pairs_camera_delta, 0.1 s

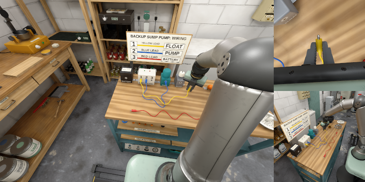R 344 -14 684, 8 60 80, 80 44 -41, 13. Base. Camera 581, 0 -67 -74

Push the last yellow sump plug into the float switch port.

position x=-17 y=-16 z=+22 rotation rx=+0.0 ry=-10.1 rz=-11.1 grip=-13 | base forward=+0 left=+0 turn_left=+0.0
